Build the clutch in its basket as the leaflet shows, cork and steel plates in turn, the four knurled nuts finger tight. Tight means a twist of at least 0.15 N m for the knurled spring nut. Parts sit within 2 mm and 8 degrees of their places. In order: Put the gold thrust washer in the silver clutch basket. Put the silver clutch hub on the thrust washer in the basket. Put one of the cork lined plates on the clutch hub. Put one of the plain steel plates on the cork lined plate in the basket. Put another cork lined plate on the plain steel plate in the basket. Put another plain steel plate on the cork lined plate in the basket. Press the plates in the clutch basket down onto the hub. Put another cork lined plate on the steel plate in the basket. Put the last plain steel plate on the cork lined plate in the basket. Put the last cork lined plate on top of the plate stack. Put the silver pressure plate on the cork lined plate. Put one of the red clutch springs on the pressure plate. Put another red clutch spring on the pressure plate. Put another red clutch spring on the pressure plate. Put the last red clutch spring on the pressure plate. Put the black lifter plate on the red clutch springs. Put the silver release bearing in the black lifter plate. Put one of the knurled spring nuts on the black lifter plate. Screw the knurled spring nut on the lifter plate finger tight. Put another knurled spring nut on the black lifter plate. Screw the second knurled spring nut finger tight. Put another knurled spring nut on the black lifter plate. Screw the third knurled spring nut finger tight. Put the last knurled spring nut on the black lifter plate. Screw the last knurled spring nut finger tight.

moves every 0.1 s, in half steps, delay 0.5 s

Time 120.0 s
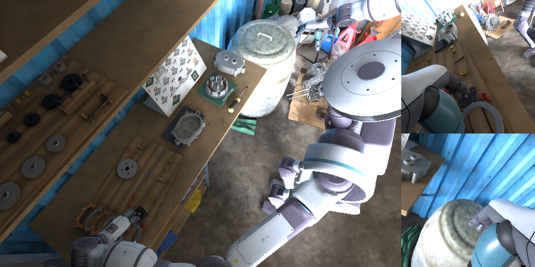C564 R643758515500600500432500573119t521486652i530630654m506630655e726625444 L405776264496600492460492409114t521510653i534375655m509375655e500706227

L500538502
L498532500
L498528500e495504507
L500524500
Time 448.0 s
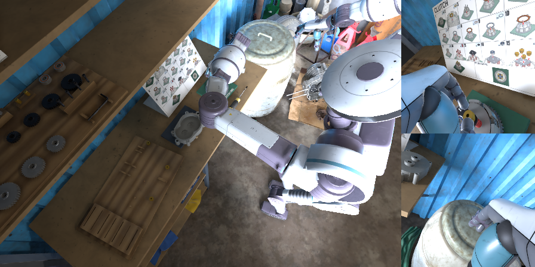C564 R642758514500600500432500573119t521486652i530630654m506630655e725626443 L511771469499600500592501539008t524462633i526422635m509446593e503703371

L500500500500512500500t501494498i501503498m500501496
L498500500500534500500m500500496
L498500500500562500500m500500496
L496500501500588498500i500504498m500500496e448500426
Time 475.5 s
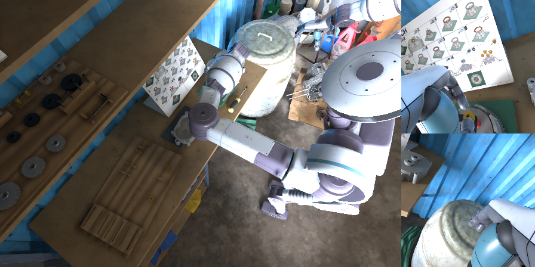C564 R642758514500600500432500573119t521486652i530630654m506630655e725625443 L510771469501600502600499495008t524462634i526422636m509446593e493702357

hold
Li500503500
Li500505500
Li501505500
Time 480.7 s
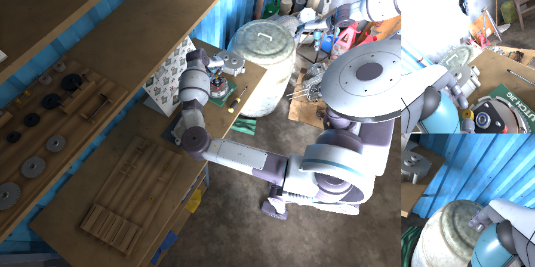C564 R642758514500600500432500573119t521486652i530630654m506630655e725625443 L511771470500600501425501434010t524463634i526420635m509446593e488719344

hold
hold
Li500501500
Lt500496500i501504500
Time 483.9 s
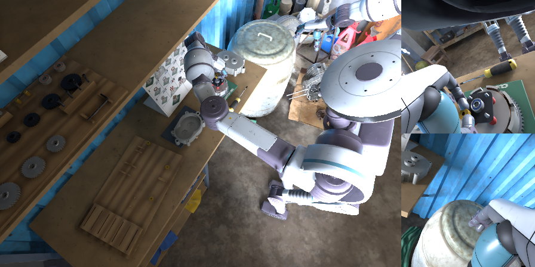C564 R642758514500600500432500573119t521486652i530630654m506630655e725625443 L511774471501600500403501522002t527458632i527426635m509445579e506713373

hold
L502496502500502500500t499490496i502511494
Lt500498499i501503499
Lt500501500i500499500
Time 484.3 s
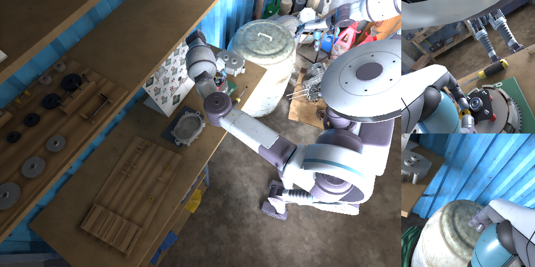C564 R642758514500600500432500573119t521486652i530630654m506630655e725625443 L511774471501600501407501536003t526458632i527425635m509444579e510712377

hold
Lt500500499
Lt500501499i500500499
Lt500502499i500498499
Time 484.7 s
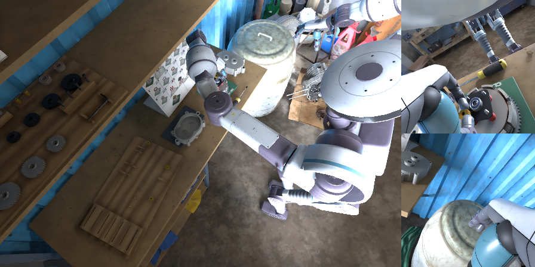C564 R642758514500600500432500573119t521486652i530630654m506630655e725625443 L511774471501600501407500537003t526458633i527425635m509444579e510712378

Lt499502500
Li499498499
Li499500500
L500500500
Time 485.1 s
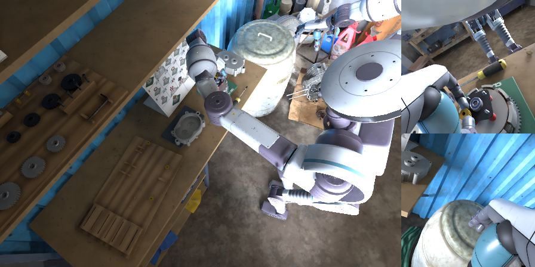C564 R642758514500600500432500573119t521486652i530630654m506630655e725625443 L511773471501600501407500537006t527460633i526423636m509444579e510712378

L500494500i500501500
L500490500500492500500
L500490502500472500500t500499500i500499500m500501504
L498494502500444500500t499500500i500499500m500500507e451498446
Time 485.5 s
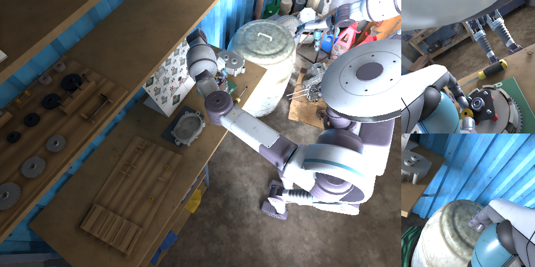C564 R642758514500600500432500573119t521486652i530630654m506630655e725625443 L512773471501600500407500538009t526462633i526421635m509444579e511712378

L496498501500414500500m500500507
L493498497500394500500m500500508e415510379
L495500495502392498500m500501506e420512372
L495496497506396497500m500501506e429494379
L500500498506406497500
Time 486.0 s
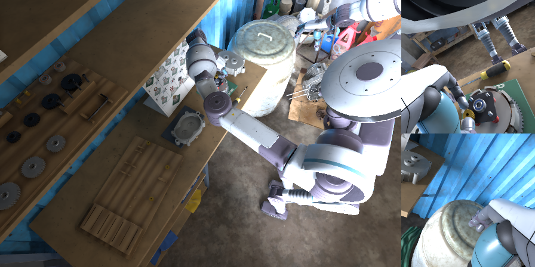C564 R642758514500600500432500573119t521486652i530630654m506630655e725625443 L512772471500600500406500534009t526462633i526422635m509444579e509712376

L500498498506416499500
L500498500504422499500e468460435
L500498498504428499500t499500500
L500498498504434499500e484438466
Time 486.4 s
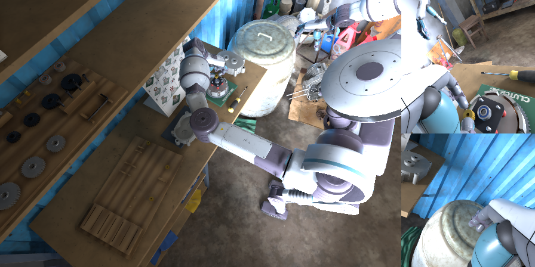C564 R642758514500600500432500573119t521486652i530630654m506630655e725625443 L511771471499600498407498464009t525462633i526421635m509445590e494712356

L499498496504438499500
L500500498502440500500e495480483
L500502498502436500500e495536485
L500502498502430502500e501572492
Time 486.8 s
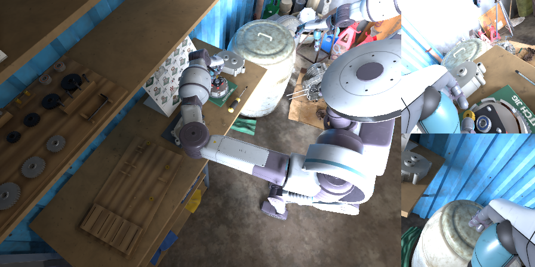C564 R642758514500600500432500573119t521486652i530630654m506630655e725625443 L511772471499600499446499416008t525462633i526421635m509446593e485707340

L497502496500426502500
L498498498500420502500
L502498500500412502500
L506500499499402504500
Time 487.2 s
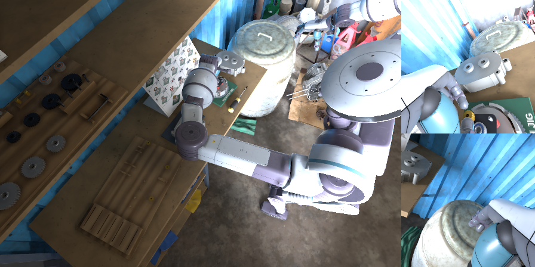C564 R642758514500600500432500573119t521486652i530630654m506630655e725625443 L511771470500600500488500401008t524462633i526421635m509446593e483697335

L504500501499392504500e541510590
L504502501497384505500
L502500502496380503500e563518612
L506500501496380503500e572516615
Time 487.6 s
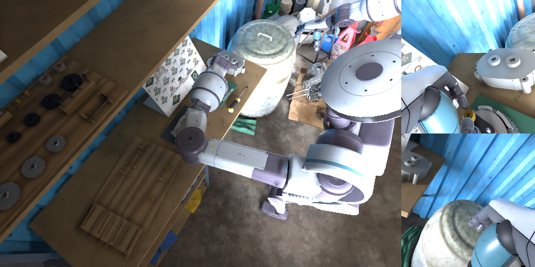C564 R642758514500600500432500573119t521486652i530630654m506630655e725625443 L510771470501600500532500405008t524462633i526421635m509446593e483707335

L506502501495396505500e564492596
L506504501495422505500e552472576
L502504500496454503500e531470545
hold
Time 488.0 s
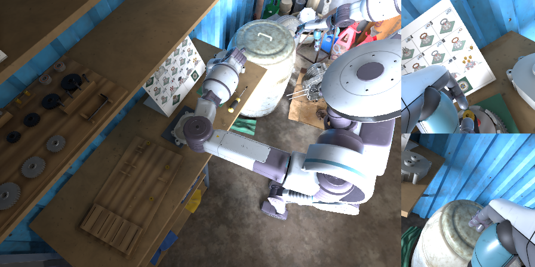C564 R642758514500600500432500573119t521486652i530630654m506630655e725626443 L511772469501600501592499460008t524462633i526421635m509446593e491711351

hold
L498498498498500500500
Li500501500
Lt500496500i500504500
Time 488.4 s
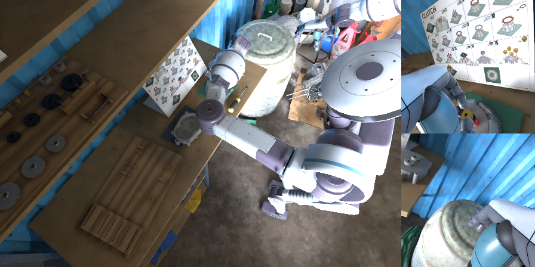C564 R642758514500600500432500573119t521486652i530630654m506630655e725625443 L512772470500600501597499526008t524462633i526421635m509446593e502711369

Li500505500
Li501505500
Lt500501500i500501500
Lt500498499i500503498m500500498
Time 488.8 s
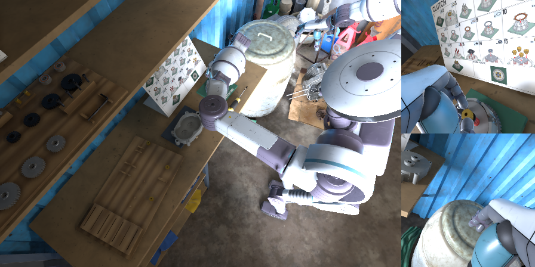C564 R642758514500600500432500573119t521486652i530630654m506630655e725625443 L512772469500600500592500539008t524462633i526421635m509446593e504709371

Lt500497499i500504498m500500497
L500502498500518500500m500500497
L497502496500540500500m500500497
L495500497500568500500t501496499e455470445
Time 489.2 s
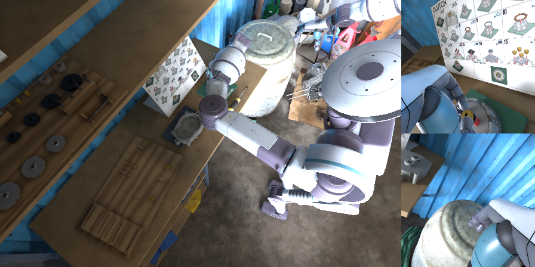C564 R642758514500600500432500573119t521486652i530630654m506630655e725625443 L512772469500600500592500539004t524460633i527424636m509446593e504709371

L496500499500592500500t500497499m500500498
L494502499502606500500e438466408
L494502499502610498500
L496504499502610498500e447482398
L496504501502610498500
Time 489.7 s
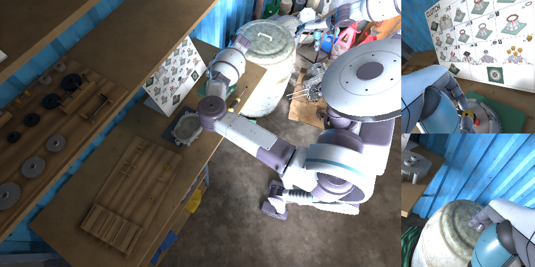C564 R642758514500600500432500573119t521486652i530630654m506630655e725625443 L512772469500600499597501526004t524460633i527425635m509446590e501707368

L496502503504602497500e465494419
L498504502503588495500e475484440
L500504502501580496500e485478460
L502504502501572496500
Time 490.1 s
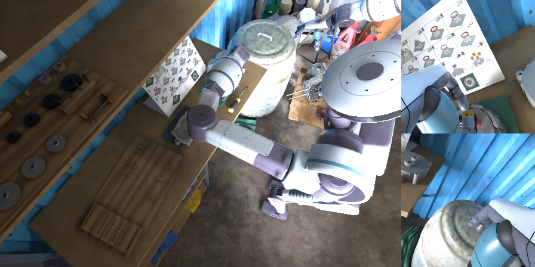C564 R642758514500600500432500573119t521486652i530630654m506630655e725625443 L511772469499600499594501466004t526460633i527425635m509446588e491700353

L502504502502566498500
L500504502502562498500
L500504502502562498500
L502504502499562496500
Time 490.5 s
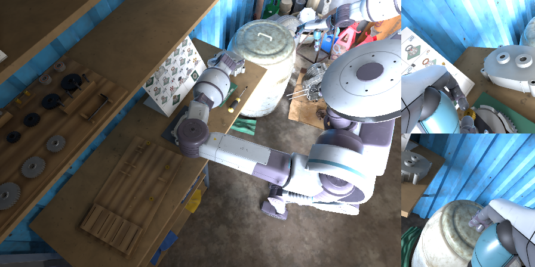C564 R642758514500600500432500573119t521486652i530630654m506630655e725625443 L510772469498600499540500409003t525459632i527425635m509446588e484697338

L502504502500562498500e511582514
L504506501500564498500e521608525
L502506500500572498500e534614543
L502506500498582498500
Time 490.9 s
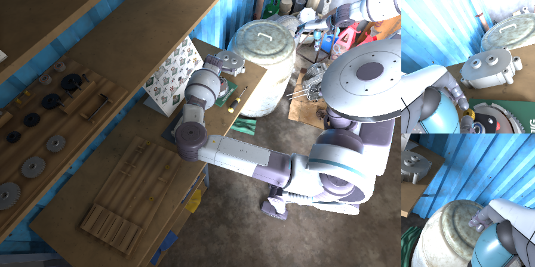C564 R642758514500600500432500573119t521486652i530630654m506630655e725625443 L510772470498600500493500400003t525459633i527425635m509446588e482697334

L502504502498582498500t500496499i501505498m500500499
L502504502498570500500
L502504500498550500500t499498499i501504499
L500504498498526500500
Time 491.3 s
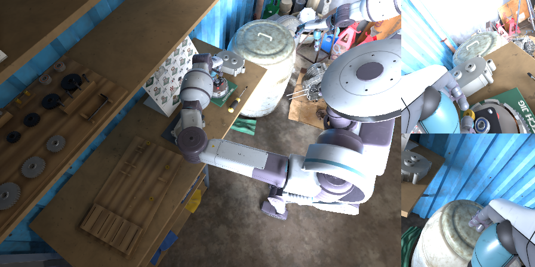C564 R642758514500600500432500573119t521486652i530630654m506630655e725626443 L511772471499600501451501413003t525459633i527425635m509446588e484712337

hold
Lt499496498i501505498
hold
L498504500498508500500t500495498i501506497m500500499
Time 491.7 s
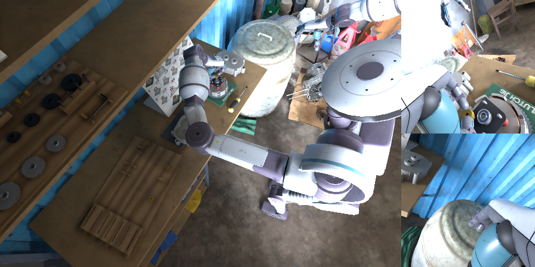C564 R642758514500600500432500573119t521486652i530630654m506630655e725626443 L511772471501600501413501451004t525459633i527424635m509446587e492721350

L500504500498524500500
L500504500500530500500t500494498i501507497m500500498
hold
Lt499493498i501508497m500500498
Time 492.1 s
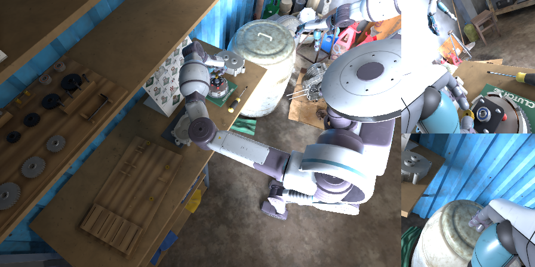C564 R642758514500600500432500573119t521486652i530630654m506630655e725626443 L511772471501600501408501461004t525459633i527424635m509446587e494721354

hold
Lt500492497i502509496
Lt500496498i501505498
Lt500500499i500501500m500500501
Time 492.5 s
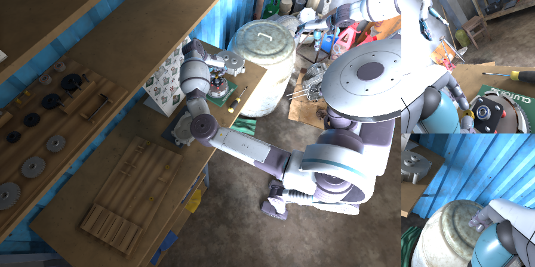C564 R642758514500600500432500573119t521486652i530630654m506630655e725626443 L511772471501600501404501473003t525459633i527425635m509446586e497720358

Lt500501500i500499500
Lt500501500
Lt500502500i500498500
hold
Lt500503500i499497500
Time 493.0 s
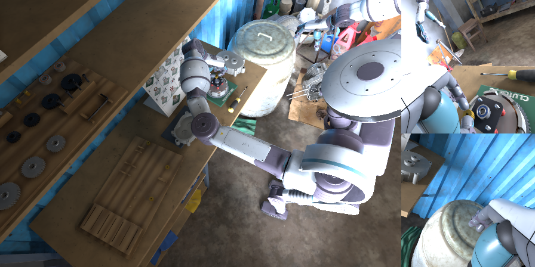C564 R642758514500600500432500573119t521486652i530630654m506630655e725626443 L511772471501600501403501475003t525459633i527425635m509446584e497720359

hold
hold
Lm500500504
L500498500500498500500m500500506
L500494500500490500500t499501501m499500506
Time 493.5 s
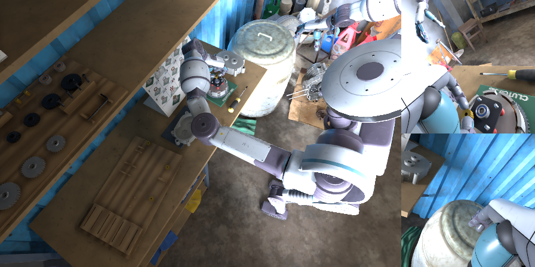C564 R642758514500600500432500573119t521486652i530630654m506630655e725626443 L511772471501600501403501475006t525460632i526423635m509446585e497720359

L500492500500484500500m499500504e486494480
L500498498500482500500
L498506498500484500500m500500502
L500512500
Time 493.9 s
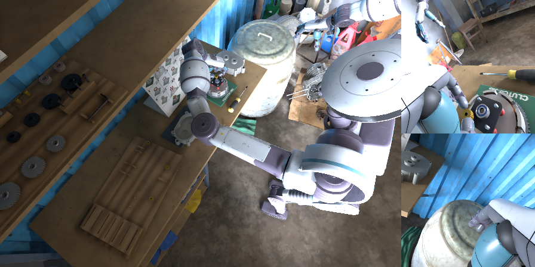C564 R642758514500600500432500573119t521486652i530630654m506630655e725626443 L511772471501600501403501475009t525462632i526420636m509446585e497720359

L500510500
L500506500
hold
hold
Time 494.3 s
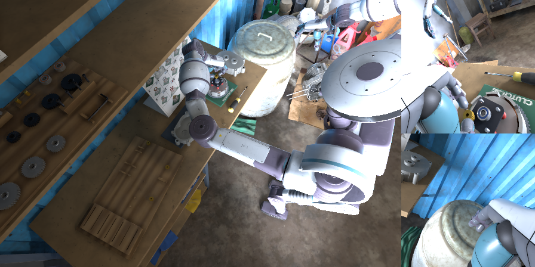C564 R642758514500600500432500573119t521486652i530630654m506630655e725625443 L511771471500600500406500466010t524463633i526420636m508446592e495720356

Lt500499500i500502500
Lt500495500i501505500
Li501505500
Li500502500
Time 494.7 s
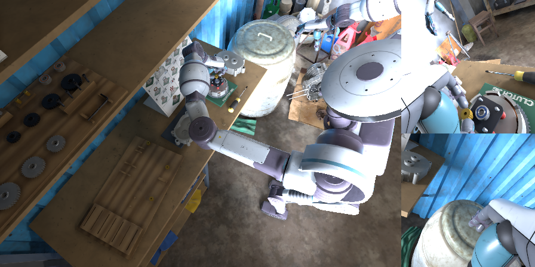C564 R642758514500600500432500573119t521486652i530630654m506630655e725625443 L511773471500600501407501463010t524464633i526420636m508446593e495721354

Lt500500498i500503498
Lt501493496i501510495m500500497
Lt502486493i503516492m500501496
Lt502483492i503517491
L500500500500502500500t502484493i503516492m500500496
L500500500500518500500t502488495i503513494m500500496
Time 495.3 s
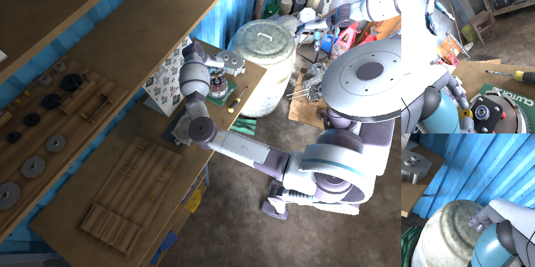C564 R642758514500600500432500573119t521486652i530630654m506630655e725625443 L511773471500600501407501463005t524460634i527423636m508446593e495721354

L502500502500538500500t501492497i502509496m500500496e522478545
L502500502500552500500t501493498m500500496e529460560
L502500500498554500500t500492497i501510495m500500496
L502500500498538500500t499493497m500500496
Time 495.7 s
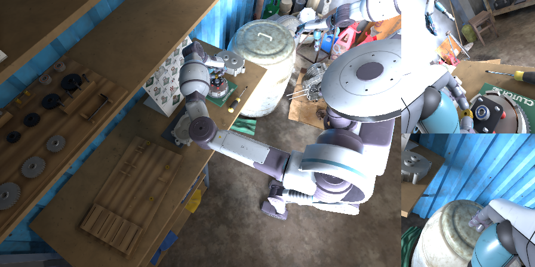C564 R642758514500600500432500573119t521486652i530630654m506630655e725625443 L511773471501600501407501463003t524460632i526425635m508447589e495721354

Lt499491496i502511495m500500496
Lt499488495i502513494m500499497
Lt500486494i503514493
L500500500500504500500t500484492i503517491m500498499
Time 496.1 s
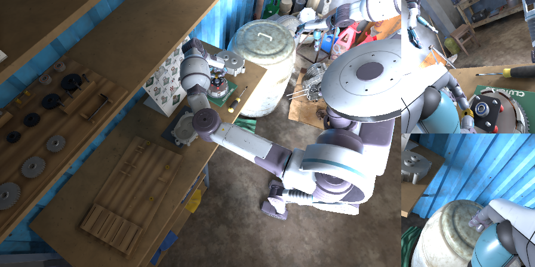C564 R642758514500600500432500573119t521486652i530630654m506630655e725626443 L511773471501600501401501490003t526459633i527425636m508446584e498717362

L500502500500522500500t500483492i504518490
L500502500500540500500e532480543
L502502500500534500500
hold
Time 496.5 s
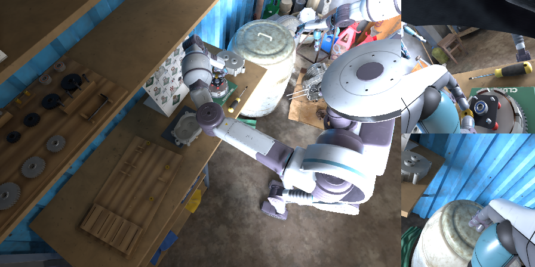C564 R642758514500600500432500573119t521486652i530630654m506630655e725626443 L511773471501600500400501501003t526459633i526425636m508446579e502715367

hold
L497500496500502500500
hold
hold
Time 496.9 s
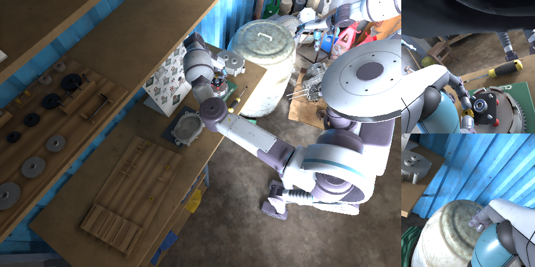C564 R642758514500600500432500573119t521486652i530630654m506630655e725626443 L512773471501600500402501519003t525459633i532426636m508444579e505714372

L500502500t502487494i497516491
Lt501495498i499505497
Lt501500500i501500500
Lt501501500i501499500
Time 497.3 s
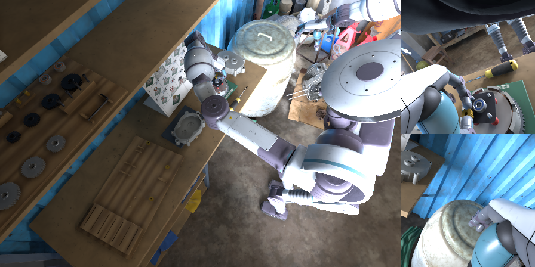C564 R642758514500600500432500573119t521486652i530630654m506630655e725626443 L512773471501600500402501522003t524459633i533426636m508444579e507713374

Lt500501500
Lt500501500i500499500
L500500500t500503500i499496500m500501503
hold
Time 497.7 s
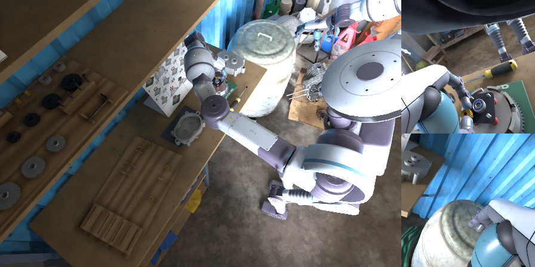C564 R642758514500600500432500573119t521486652i530630654m506630655e725626443 L512773471501600500402501522003t524459633i532426636m508444579e507713374

Lt500503500
Lt500501500i497499499m500501505
L500500500500498500500t500499500i496500499m500500507
L500494500500480500500m500500508e480494479
L498488500500458502500i497500500m500500507
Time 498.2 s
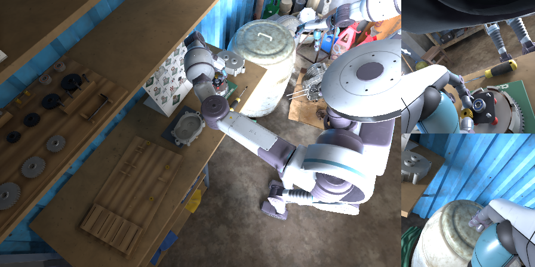C564 R642758514500600500432500573119t521486652i530630654m506630655e725626443 L512773471501600500403501522007t524461633i533423636m508444579e507713374

L493488497500430502500
L495496497500406500500i498500500e427516391
L495500495502396498500
L497498496504398497500m500500501e436496386
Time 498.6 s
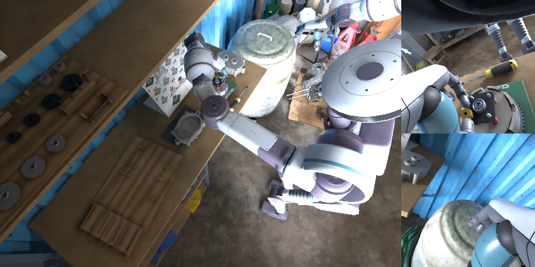C564 R642758514500600500432500573119t521486652i530630654m506630655e725626443 L512773471501600500402501521009t524463633i529421635m508446587e507713374

L498498498504408497500e449472401
L500498498504418499500e460450426
L502502498504426499500
L500500498504432499500
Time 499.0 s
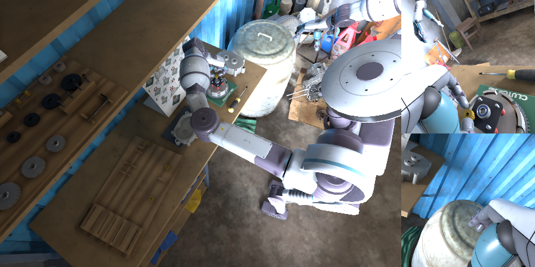C564 R642758514500600500432500573119t521486652i530630654m506630655e725625443 L511772471499600499406498467008t524462633i527421635m508446592e496713360

L499500496504436499500e486440468
L499500496504438499500e492446479
L502500498502438500500e495486483
L502500498502436502500e496538487
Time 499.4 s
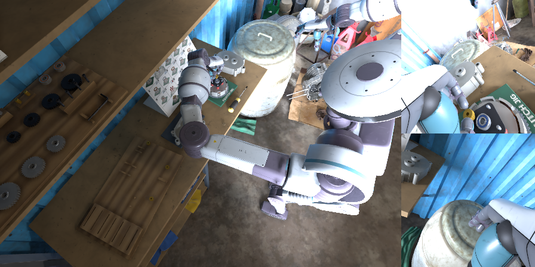C564 R642758514500600500432500573119t521486652i530630654m506630655e725625443 L511772470499600499443499418008t524462633i526421635m508446593e486708341

L500502498500432502500e501576494
L498502498500428502500e509598502
L498500498500416502500e523604524
L502504498500406502500
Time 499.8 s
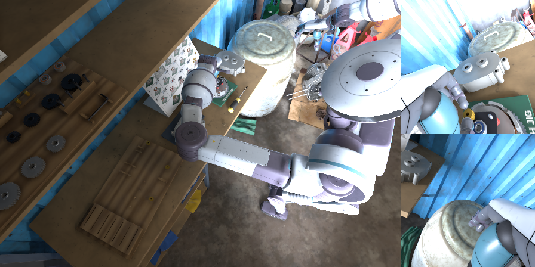C564 R642758514500600500432500573119t521486652i530630654m506630655e725626443 L510772470500600500480500402008t524462633i526421635m508446593e483696335

L504502499501414504500
L504506501499434504500
L502506500497462505500
hold
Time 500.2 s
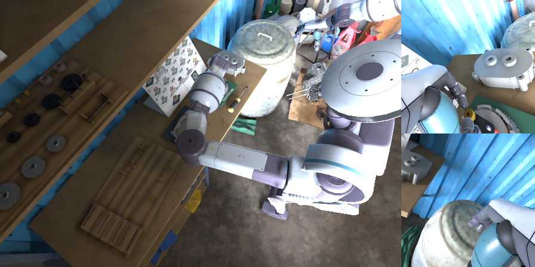C564 R642758514500600500432500573119t521486652i530630654m506630655e725625443 L510772469501600500534500406008t524462633i526421635m508446593e483709333

L498500500498496502500
hold
hold
Li500501500
